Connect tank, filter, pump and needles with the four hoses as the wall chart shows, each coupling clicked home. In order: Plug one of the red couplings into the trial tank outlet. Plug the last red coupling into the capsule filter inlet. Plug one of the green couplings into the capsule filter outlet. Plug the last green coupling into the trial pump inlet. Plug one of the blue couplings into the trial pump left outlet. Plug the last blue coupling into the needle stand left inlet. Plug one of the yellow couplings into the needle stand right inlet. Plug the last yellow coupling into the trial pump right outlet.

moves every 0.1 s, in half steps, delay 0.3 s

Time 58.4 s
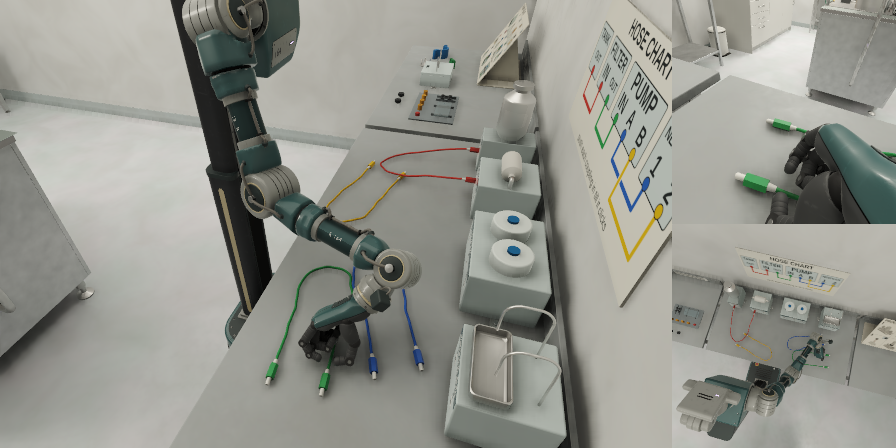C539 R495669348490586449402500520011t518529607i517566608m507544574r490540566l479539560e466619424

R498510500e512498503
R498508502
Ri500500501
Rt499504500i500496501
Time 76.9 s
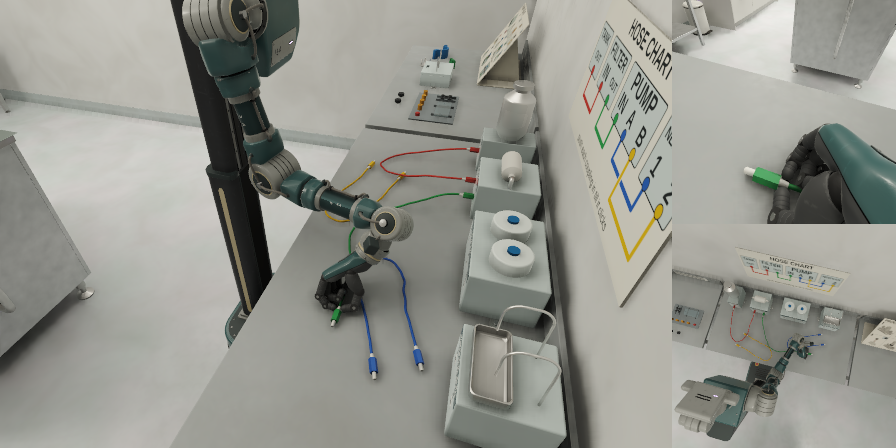C539 R501671383498585448404513526001t517534607i519557607m506544574r490540566l479539559e464627452

Ri502489495m500500497l501500497
Rt501511494m500500497r500500497
Rm500500497r500500497l501501497
R502508500i501491495m500500497
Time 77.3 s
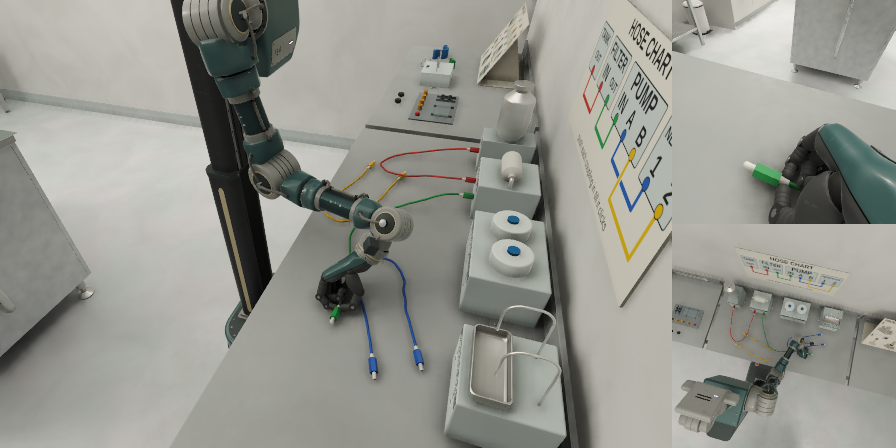C539 R501671383498586448404513526000t518537605i519555606m506544571r490540564l479539557e463627452

Ri501490495m500500497r500500497l500500498
Rt501513493i502488494m500500497r500501497l500500498
R502502500t502516491i502486492m500500497l500500498
R502494500t502517490i500485491m500500497r500501497l500501498
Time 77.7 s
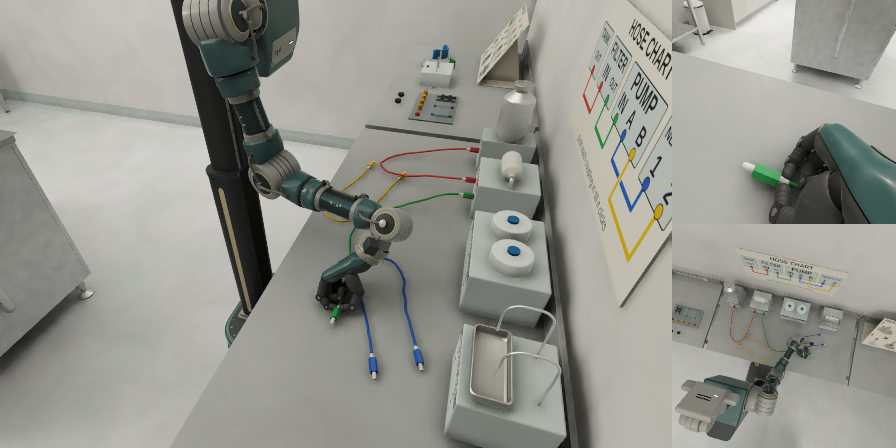C539 R501671383498585448404513526000t518537605i522554606m506544567r490540560l479540554e463627452

R500484502i502485490m500501498r500501498l500501498
R502472504m500501498r500501498
R512462505496500494500t502513493i502488493l500501499
R526458506491498489500t501509496i501492496m500501498r500501498l500501499
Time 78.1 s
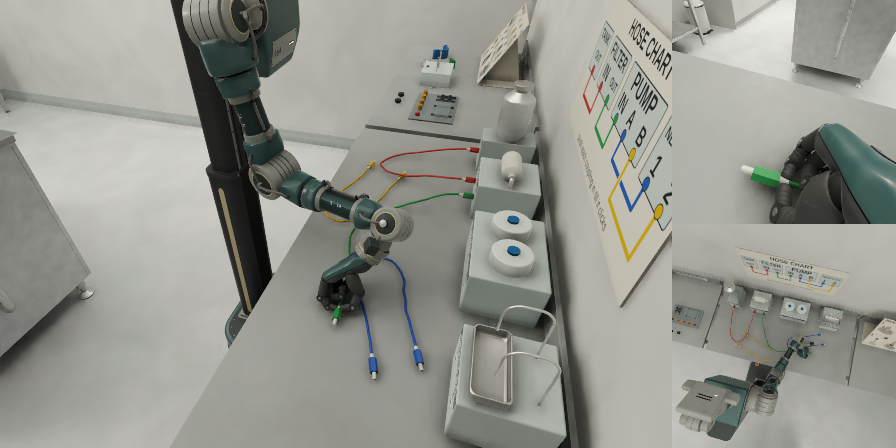C539 R502670383498585448404514526000t518538605i519554607m506544564r490541557l478541552e463627452

R539456509487490485500t501508497i501493497m500501499r500501499e498500502
R545458515485482485500t501508496r500502499e488502499
R549462519487472491500e486502497
R552464523490464499500
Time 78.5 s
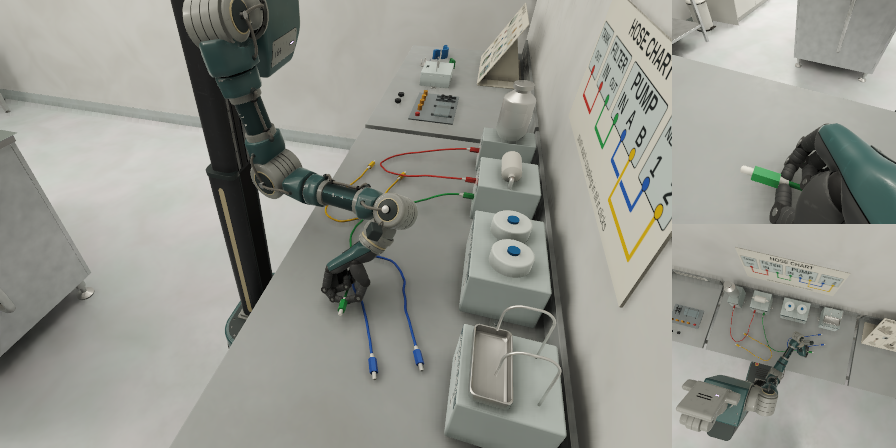C539 R507662384505582443405521523000t517537606i519554607m506545562r490542556l478542551e464627454

R552470525490460503500
R550474527488460505500
R548480529488460505500
R544484531490460503500
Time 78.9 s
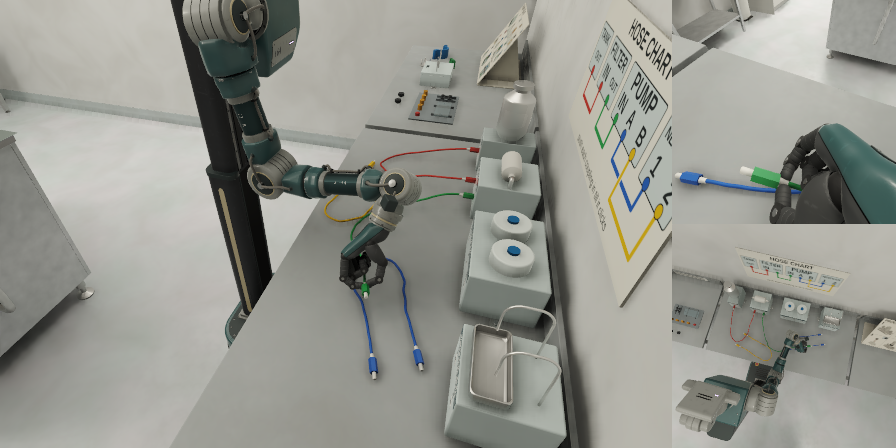C539 R518655387521577440403525498000t517537606i520554608m506546562r490544555l478542551e462628453

R542488533490462503500
R542490535488462503500e481504491
R541492537488460501500e477504488
R539496537490460501500e474502478
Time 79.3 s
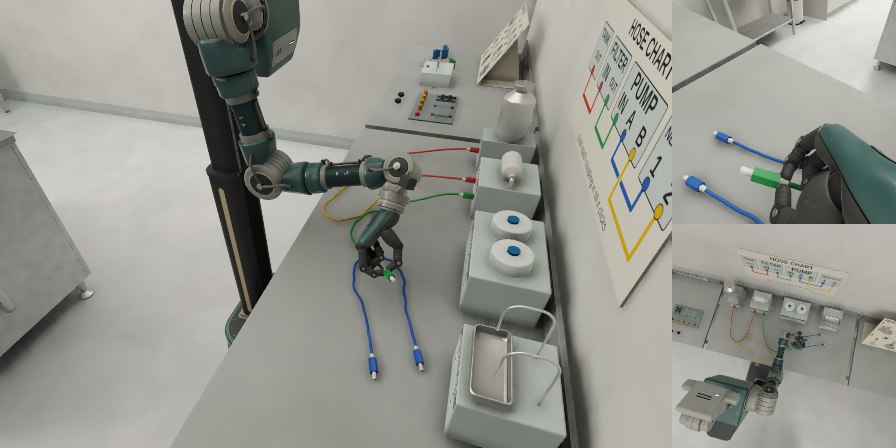C539 R528651393535574442407521470000t517537606i520554608m506546562r490544555l478542551e459628454

R539498539490460501500e474500478
R539502541488460499500e477500482
R537504544488460499500
R537508546488460499500
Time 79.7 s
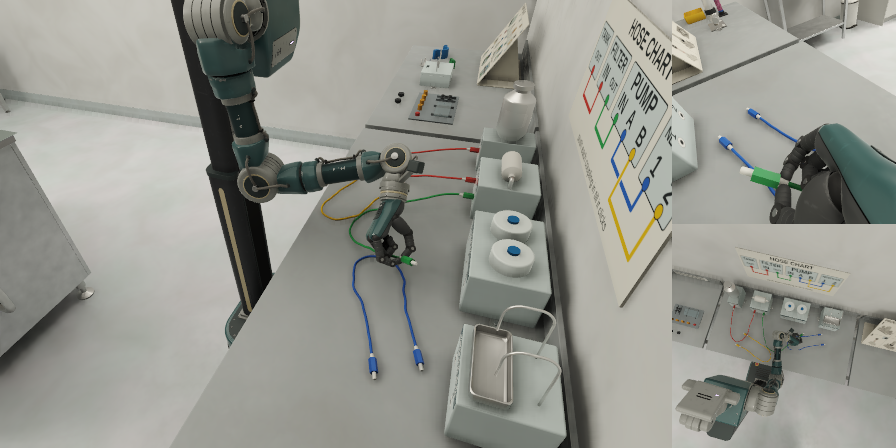C539 R537650401550570449419516444000t517537606i520554608m506546562r490544555l478542551e454629450

R537512550490460499500
R538514552490460501500
R538518554490462505500i501492496e493498484
R538524556490462507500e501498484
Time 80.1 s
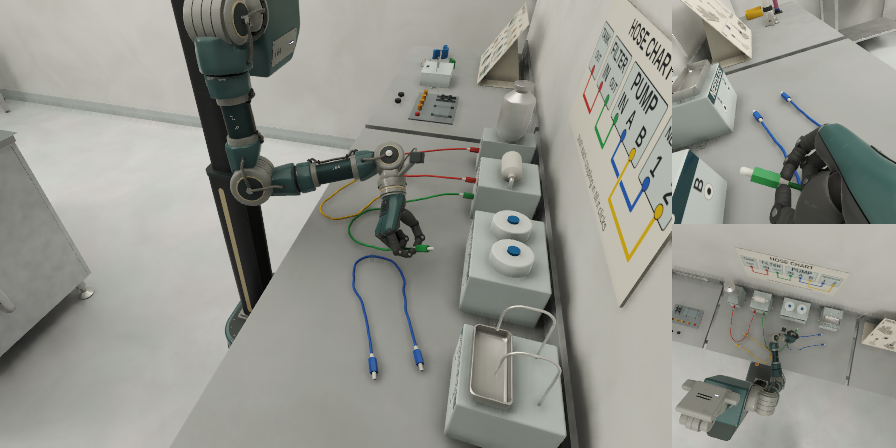C539 R546652411563566459438511422000t517537606i520554608m506546562r490544555l478542551e450629448

R540530555493464509500e507498489
R538532554495468510500e514500497
R533534550497480510500e525500508
R529536546499490508500
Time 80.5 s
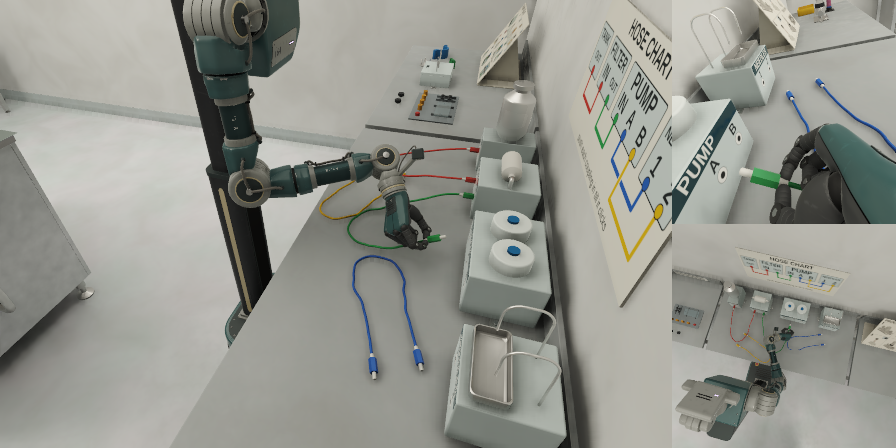C539 R554657422569567473461503408000t517537606i520554608m506546562r490544555l478542551e450629446

R524530534
R516522523500498502500
R507512512
hold
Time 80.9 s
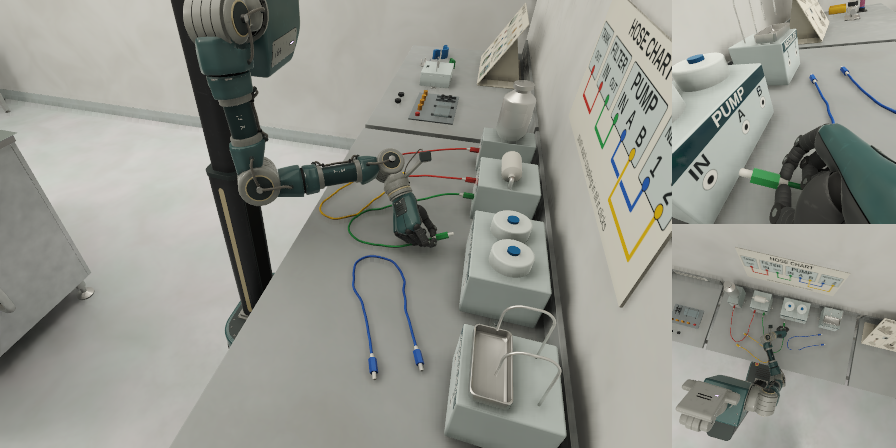C539 R561664431568570478469500405000t517537606i520554608m506546562r490544555l478542551e455629449

hold
hold
R506500498
R512500493500502500500
R517500489
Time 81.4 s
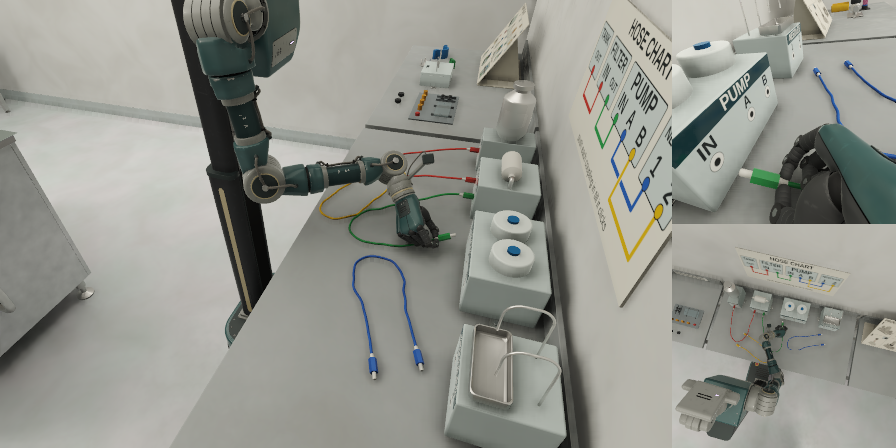C539 R562666432567571479470500405000t517537606i520554608m506546562r490544555l478542551e456628450

R519500489502502500500
R521498491
R518498495
R514498497
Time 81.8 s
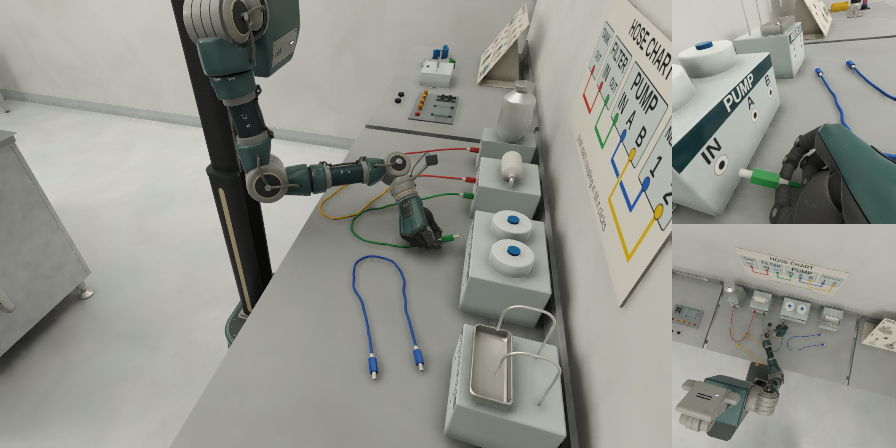C539 R564666430567571478469500405000t517537606i520554608m506546562r490544555l478542551e460628450

R512498499
R510498499
R508498499500502500500
R504492504503506510500
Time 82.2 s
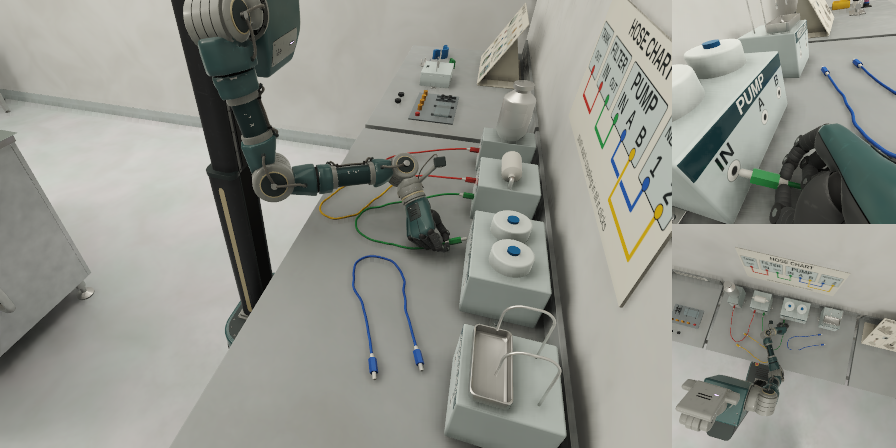C539 R568666429567571478469501405000t517537606i520554608m506546562r490544555l478542551e463627450

R501484508507510522500
R501476512512514529500t502511494i501490494m500500501e549486515
R503472512514516533500t502512493i501489493e559480514
R505472512514514533500t503514492i502487492e565476506
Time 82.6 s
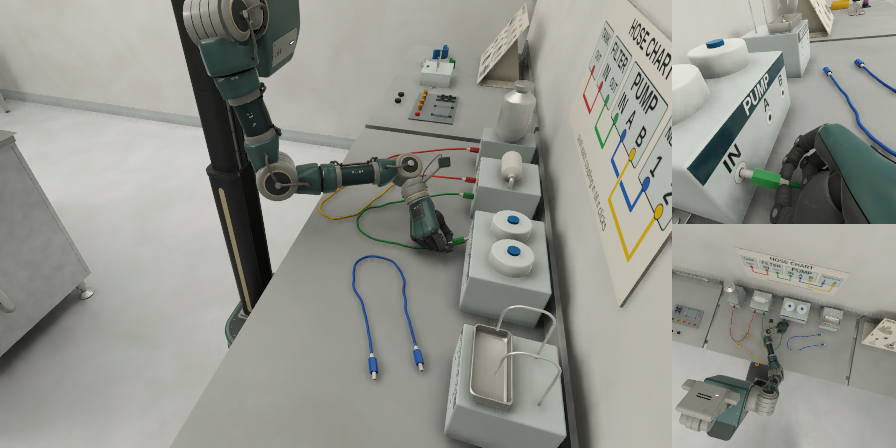C539 R569666429563574478466501406000t517537606i520554608m506546562r490544555l478542551e467626452

R507476510512512529500t503516491i503486491e560476496
R504484506507508518500t503517490i503484490e541482491
Rt503518489i503483489
hold
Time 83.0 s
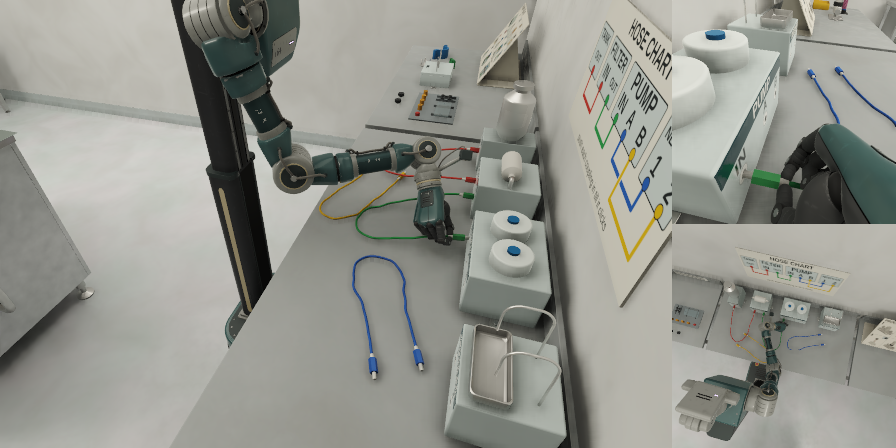C539 R569661431543588480457501410000t517538606i519554607m506546563r490544555l478542551e478622453

Ri503483489
hold
R508496499504500498500
R512496497510500495500
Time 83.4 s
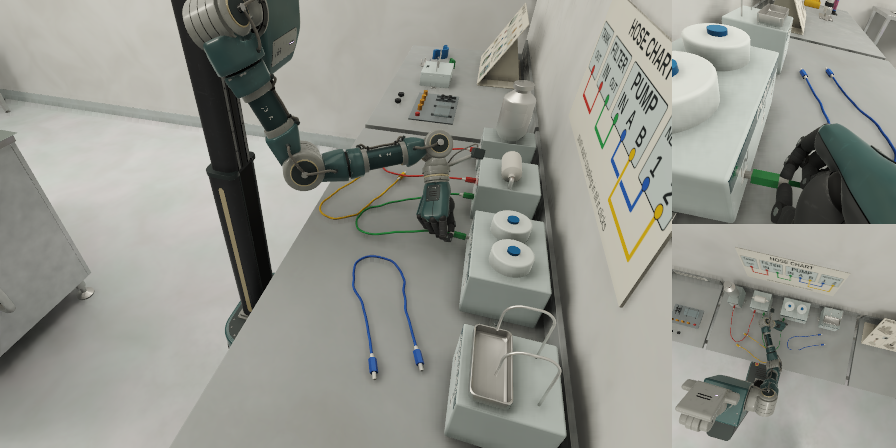C539 R569660431538591481454500411000t517538606i519554607m506546563r490544555l478542551e480621452

R516496497514498495500
R518496497514498493500
R520496495514500493500
R522494495514500493500
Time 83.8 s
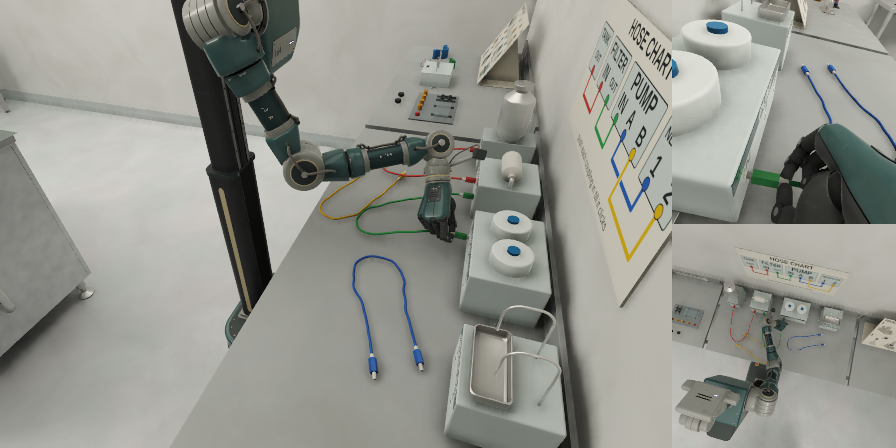C539 R570661431539591487454507411000t517539606i519554607m506546563r490544555l478542551e480621452

R524494494510498495500
R524494496508498495500
hold
hold
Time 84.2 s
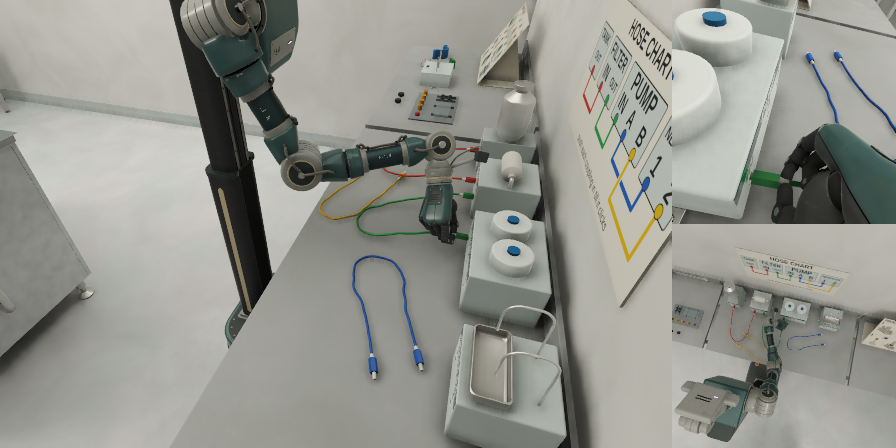C539 R571661430542591494454515412000t516539606i519554607m506546563r490544555l478542551e480621452

R512494499
R506494500
R502496500
R498498502
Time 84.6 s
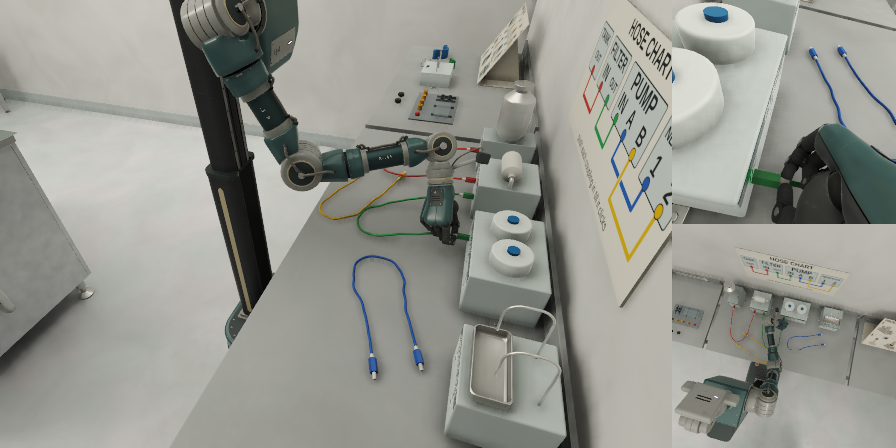C539 R571661430542590496454517413000t516539606i519554607m506546563r490544555l478542551e480621452

R496498502
R496498502
hold
Rt503514492i503486492m500500499
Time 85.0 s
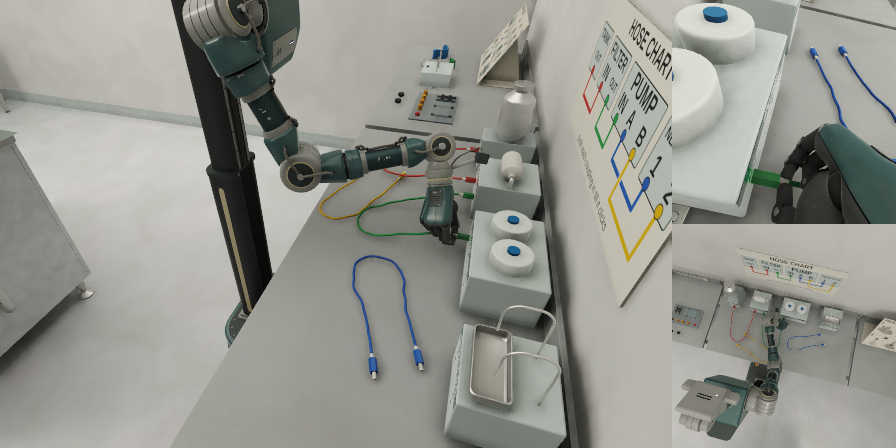C539 R571661430543590496455518412000t516539606i519554608m506546563r490544555l478542551e479622452

Rt502509495i501490495
Ri502491495
Rt502508496
Rt500511494i497491494
Rt501513493i498489493
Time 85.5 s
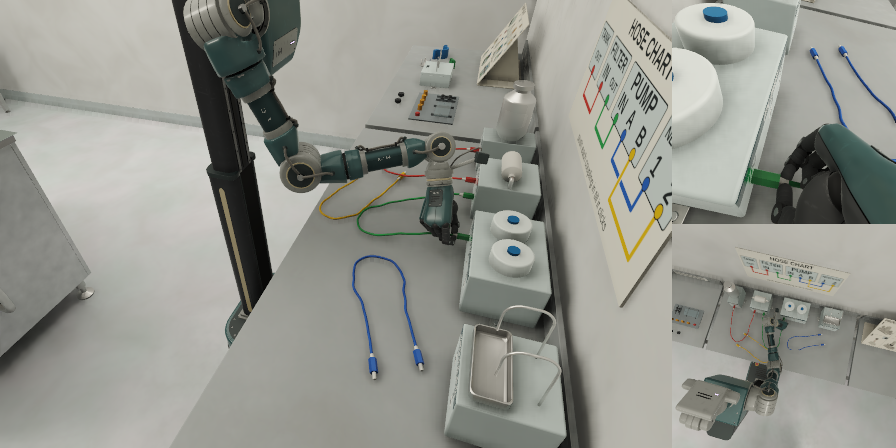C539 R570661431542590496455517413000t518538606i524554608m506546562r490544555l478542551e478622452

Rt500511494i497490494m500499502r500499501l500499501
Rt500503498i497498497m500499505r500498504l501498503
Rt501494500i498508499m500497508r500499506l501498506
Rt500491500i496511499m500500506r500498506
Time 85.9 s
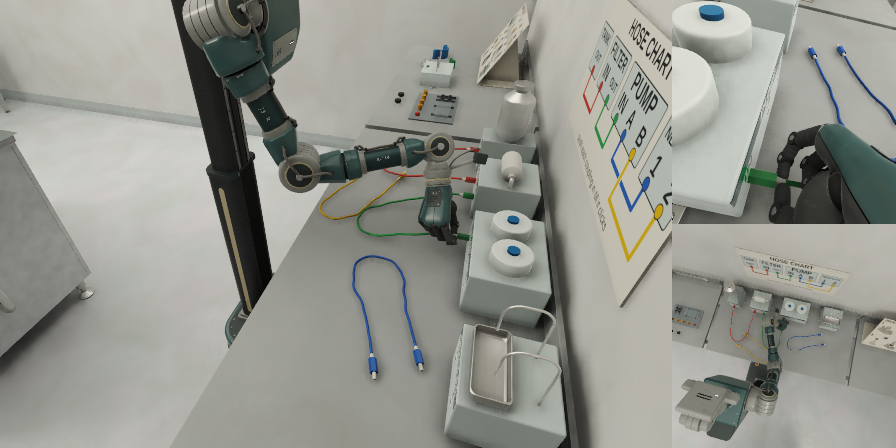C539 R570661430543590496455518413000t517538606i520554608m506546562r490544555l478542551e479622452

Rt500490501i497511500m500500506
Ri499506501m500500505r500500502l500500502
Rt500498500i500501500r500500502l500500502
Ri500499500m500500502r500500502
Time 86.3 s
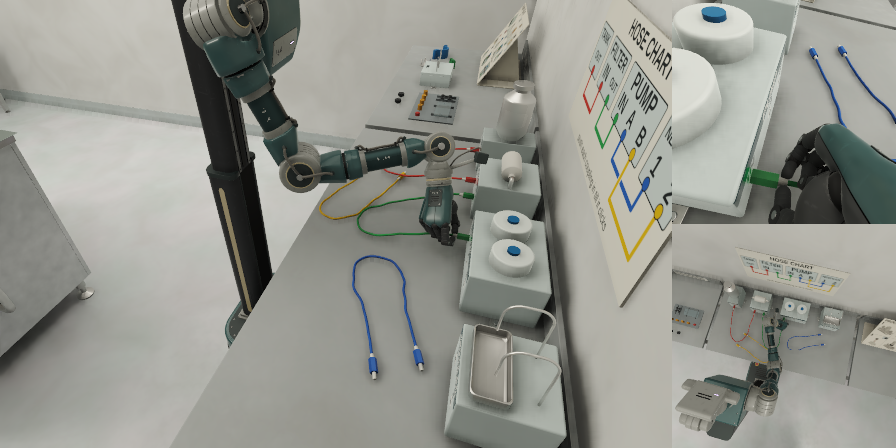C539 R571661430543590496455518412009t517530606i518564607m506544570r490541562l478540556e478622452

Rr500500502
R498498502r500500502l501500501
hold
Rr500499501
R494488502l500499501
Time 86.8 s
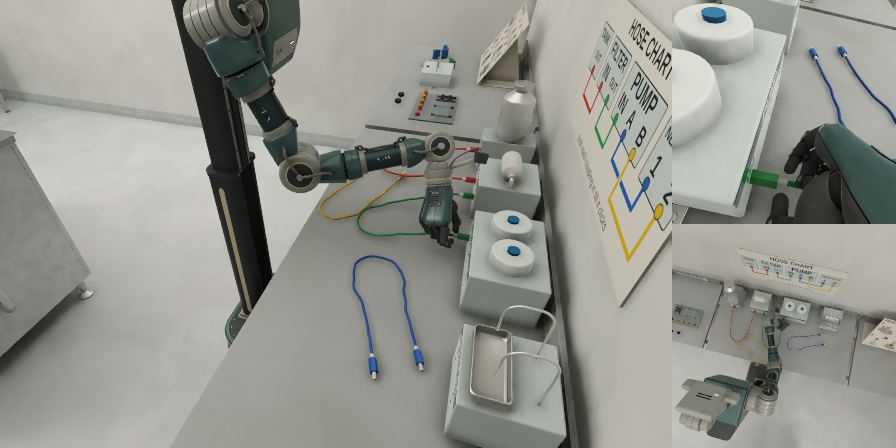C539 R570661430543590496455518412012t517528606i517566608m506543574r490541565l479540559e478622452

R486470503
R474448496500502496500
R461432483499508492500e475510482
R452428465497516488500
R448434447497528488500
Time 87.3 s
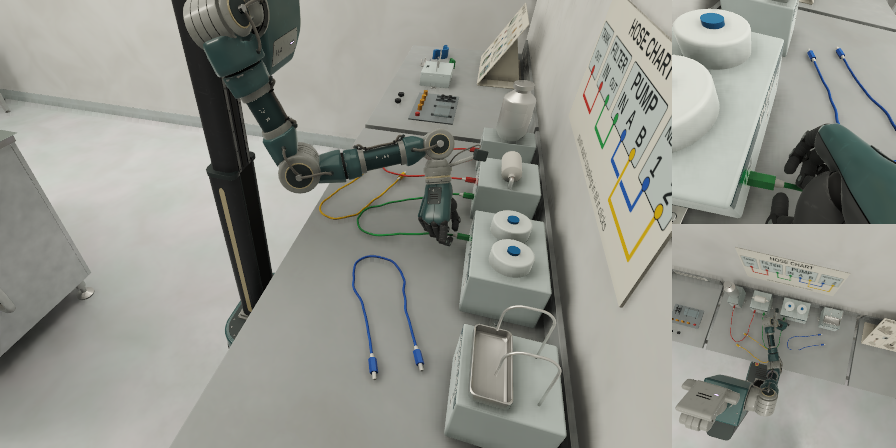C539 R569657430543590496455518412012t517528606i517566608m506543574r490540566l479539560e476623451

R447450433497538490500
R449466421495546492500
R450480415496548496500e501496480
R454492411496548498500e506492476
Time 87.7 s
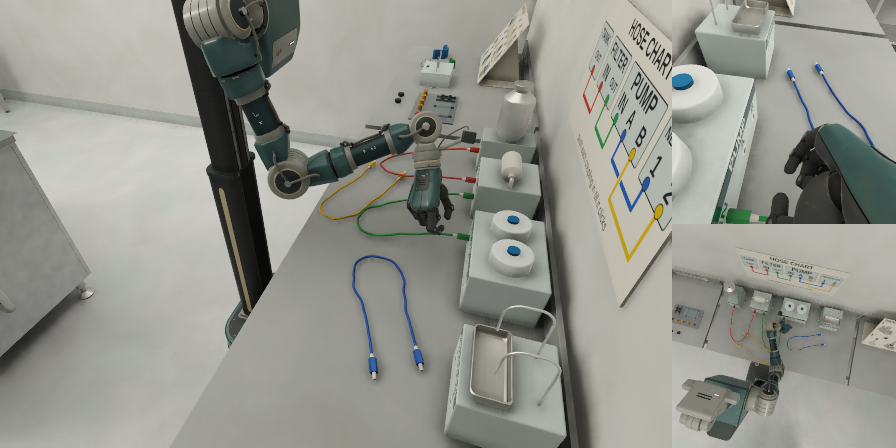C539 R559643421549586488444521420012t517528606i517566608m506543574r490540566l479539560e472625448

R458502409496548498500e510492475
R460514409496548498500e515490479
R464522408496548498500e516488477
R468530410494548498500e522486476
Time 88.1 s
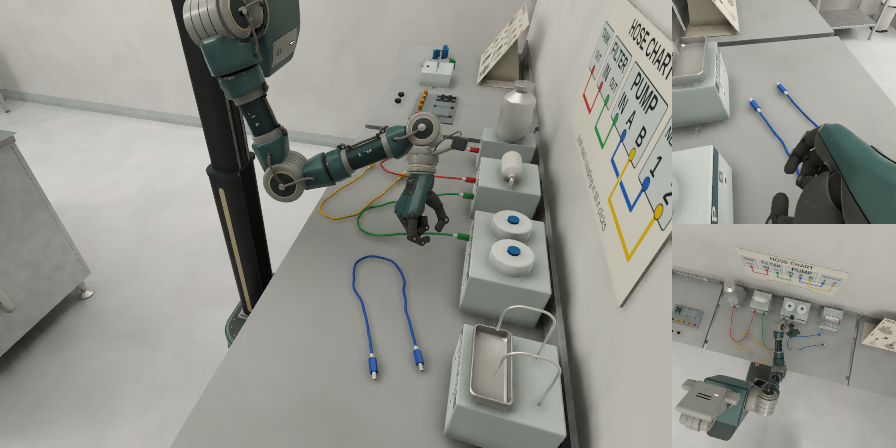C539 R548640400544584468419521445012t517528606i517566608m506543574r490540566l479539560e472624444

R472540414496546500500e530482474
R478552417498542504500
R485558427499536508500
R490560441501528510500
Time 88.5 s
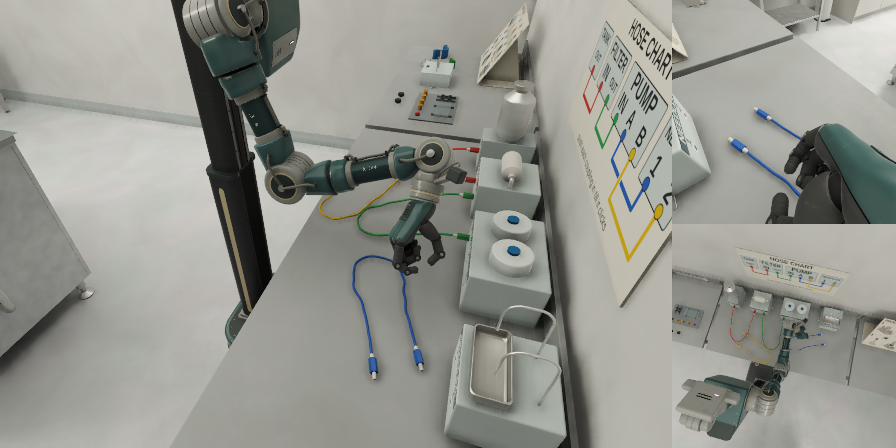C539 R542645383533583454407521471012t517528606i517566608m506543574r490540566l479539560e476621439

R495554458503518508500
R498542474502508506500
R499526488
R498510498
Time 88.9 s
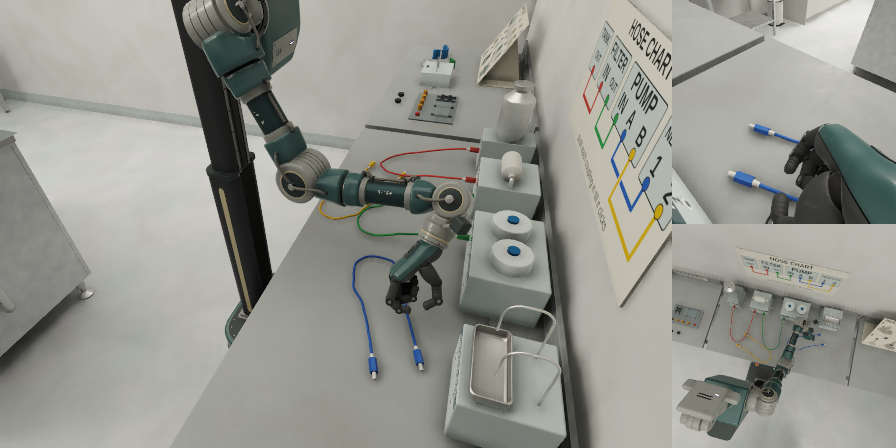C539 R539659366516584449401515495012t517528606i517566608m506543574r490540566l479539560e485615433

hold
hold
hold
R498508494500498500500
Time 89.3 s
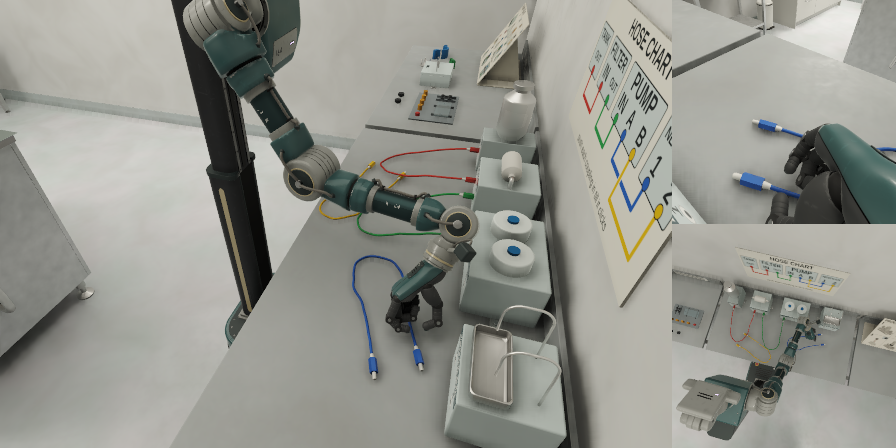C539 R539662365514585449401514496012t517528606i517566608m506543574r490540566l479539560e486613432

R495520486500496500500
R495528480500492500500
R499530478500492500500
R501526484500494500500
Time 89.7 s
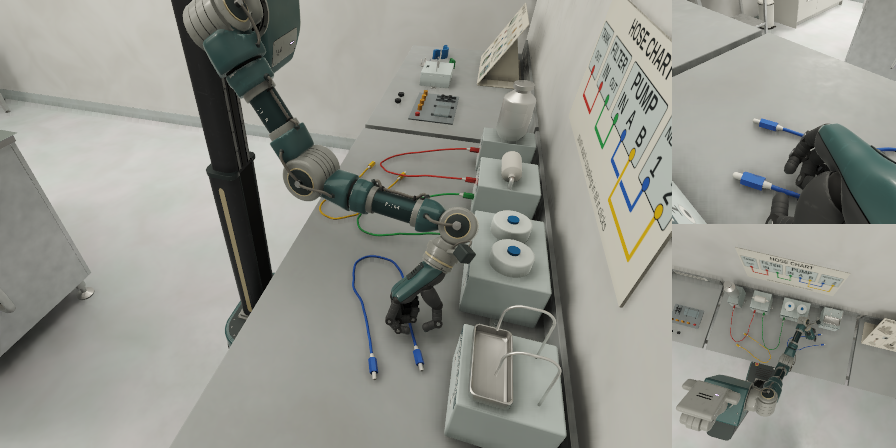C539 R538664363515585449401514495012t517528606i517566608m506543574r490540566l479539560e486613431

R501522490
R500516496
R498510500
R498508502500500498500
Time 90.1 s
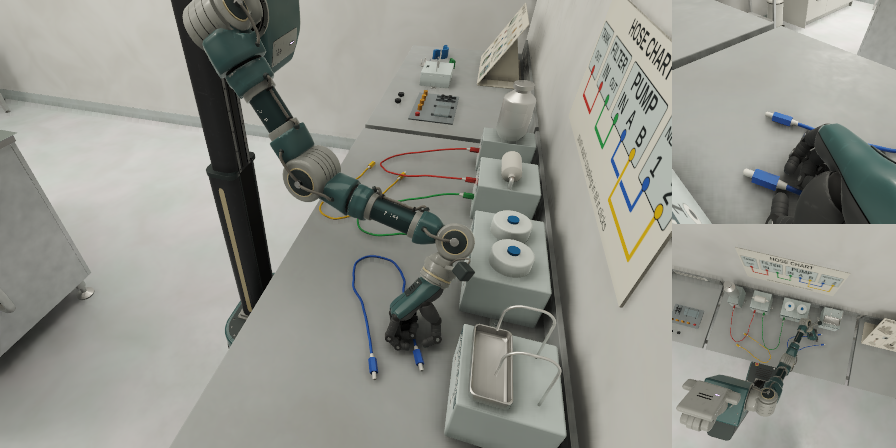C539 R539670359516585450401514491011t517528606i518565607m506543574r490540566l479539560e487612429

hold
Rt500505500i500497501
hold
R500508502i500497501
Rt500502500i500497501
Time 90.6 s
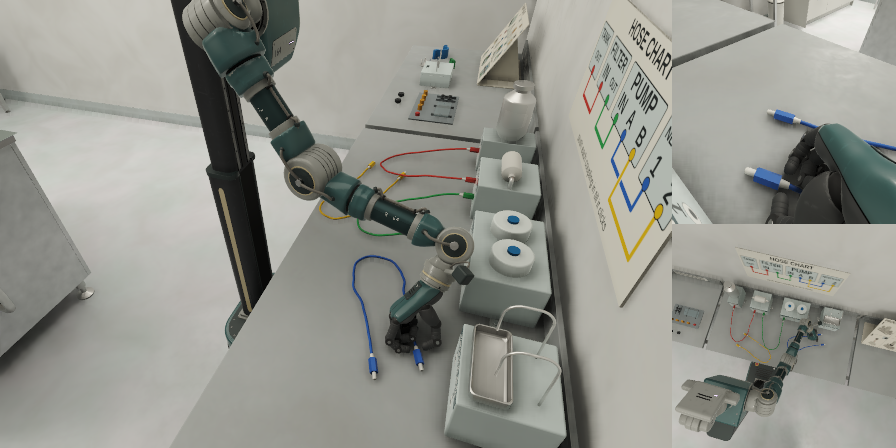C539 R539671359517585450401514491011t517528606i518565606m506543574r490540566l479539560e488611429

Rt500502500i500496501
Rt500502500
Rt500502500i500496501
Rt500498500i500500501
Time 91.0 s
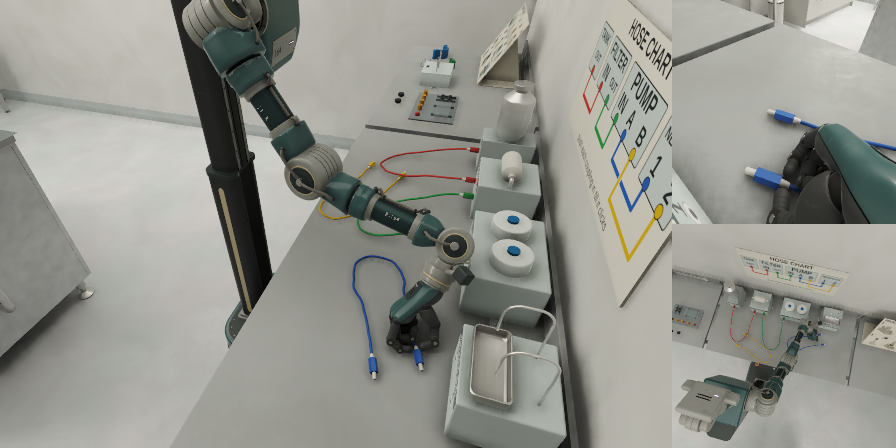C539 R539671359516585450401514491004t517533606i518561607m506543574r490540566l479539560e488611429

Rt501503497i501497498m500500499r500501499l500500499
Rt501508495i501493496m500500497r500500497l501500497
Rt501513494i502489494
Rm500500497r500500497l501501497
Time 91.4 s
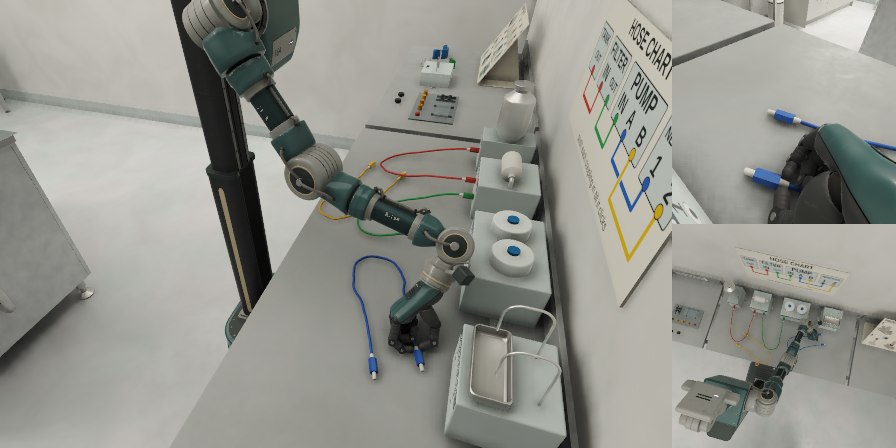C539 R539671359516585450401514491002t517533607i518558607m506543574r490540566l479539560e488611428

Rm500500497r500500497l501501497
Rm500500497r500500497
Rt502512493m500500497r500500497l500500498
Rm500500497r500500497l500500498
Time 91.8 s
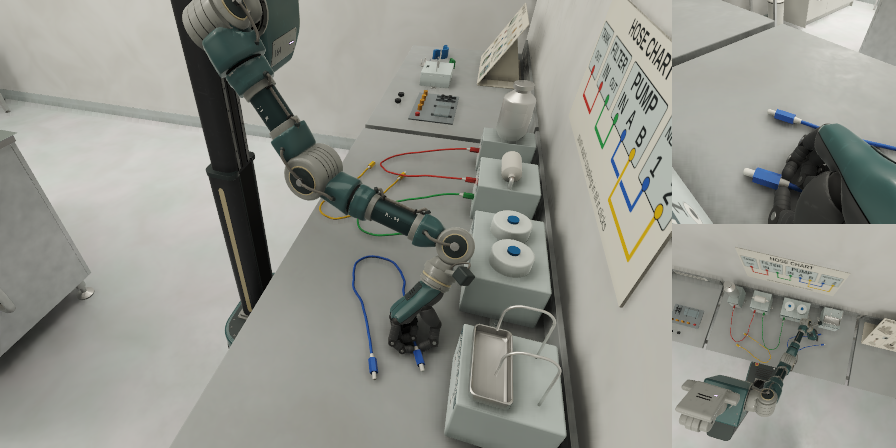C539 R539671359516585450401514491001t517534607i518558607m506544570r490540562l479540556e488611428

hold
Rt501507497i501494498m500500499r500500499
Rt499500500i500499500m500500502r500500502l500500501
Rt500499500i500501500m500500502r500500502
Rt500498500i500502500
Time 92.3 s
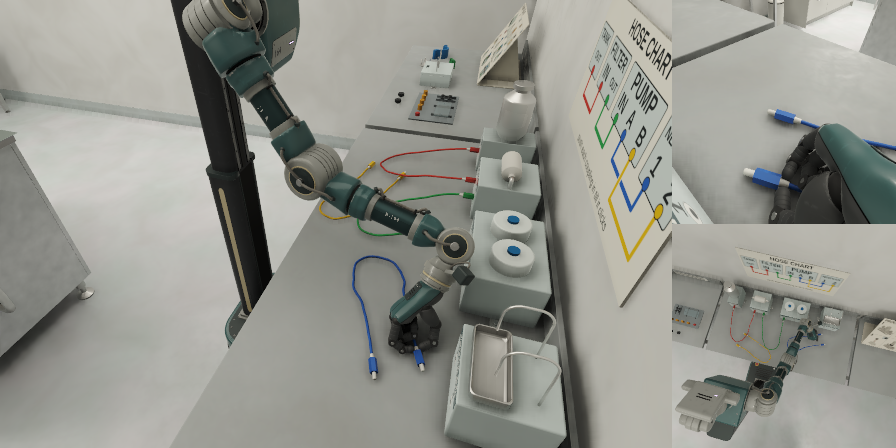C539 R539671359516585450401514491002t517534607i518558607m506544566r490540559l479540553e488611429

Rt500497500i499503500
Rt500496500i499504501
Rt500496500i498508501m500500502r500500502l500500502
Ri499509502m500499503r500500503l500500503
